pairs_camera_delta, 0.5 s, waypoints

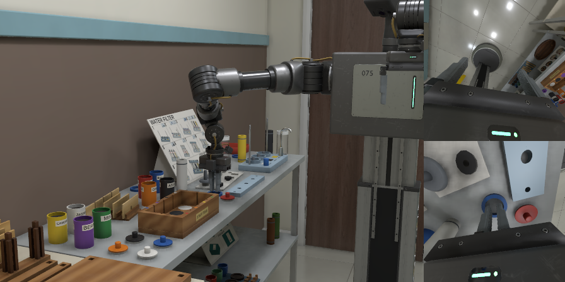R 11 176 1923, 0 99 17, 90 7 -43, 12. L 495 -104 1300, 1 99 17, -99 -2 16, 110. Base. Camera 528, 0 -99 -17

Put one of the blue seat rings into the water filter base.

R: position x=-1 y=+13 z=+2 rotation rx=+0.1 ry=+0.0 rz=+0.0 grip=+11 | L: position x=+0 y=+0 z=+0 | base forward=+0 left=+0 turn_left=+0.0
